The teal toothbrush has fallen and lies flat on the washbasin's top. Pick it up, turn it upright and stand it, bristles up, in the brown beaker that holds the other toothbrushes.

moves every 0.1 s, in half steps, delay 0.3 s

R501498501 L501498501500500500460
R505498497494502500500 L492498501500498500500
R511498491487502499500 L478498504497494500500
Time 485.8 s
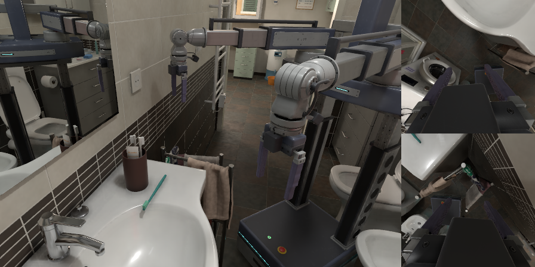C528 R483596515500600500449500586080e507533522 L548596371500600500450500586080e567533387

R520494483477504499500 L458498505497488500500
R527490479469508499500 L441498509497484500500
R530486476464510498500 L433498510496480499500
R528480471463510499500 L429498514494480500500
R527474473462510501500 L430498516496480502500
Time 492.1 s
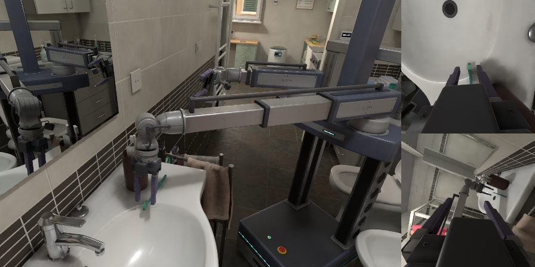C528 R503580508459500409477597510080e554580563 L465642405495598483403500525040e492580423

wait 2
R501506499e501510499 L503506500e501510501
R501520499e501524499 L503522500e501524501
R501532499e501536499 L501534499e501536501
R503532500e503534500 L500532500e500534500
R503518500e503520500 L500518500e501520501
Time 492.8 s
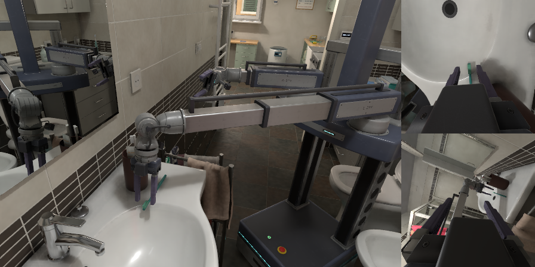C528 R503581508459500409477597510080e554580563 L465642405495599483403500525040e492580423

hold
hold
hold
R500498500
hold
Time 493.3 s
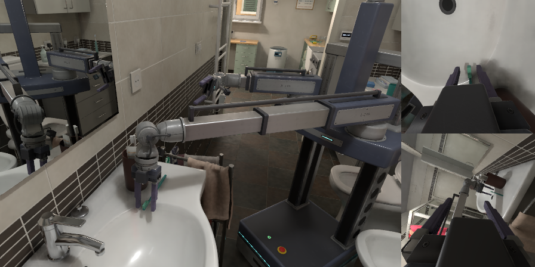C528 R503587508459500409477597510080e554587563 L465649405495599483403500525040e492587423

L503498500500500500460
R503498500
hold
hold
hold
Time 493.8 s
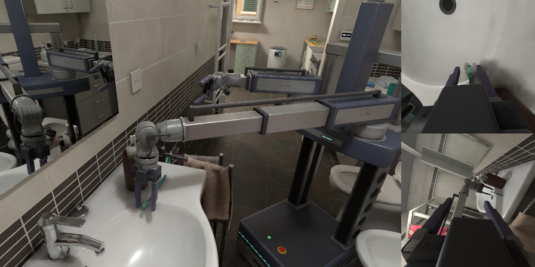C528 R503587508459500409477597510080e554587563 L465648405496599483403500525039e492587423

hold
hold
hold
hold
hold
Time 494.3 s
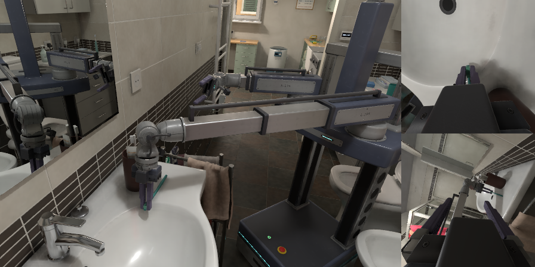C528 R503587508459500409477597510080e554587563 L465648405496599483403500525009e492587423

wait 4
R501496499 L501496499
R501486499e501490499 L501486499e501490501
R501470501e500474500 L503470500e501474501
R501454501e501460501 L503454500e503460503
R503442500e501454499 L501442501e503454505
R503438500e501452499 L500436500e502452507
R503442500e501454499 L500438500e503454505
R501446499e500454500 L503440500e503454503
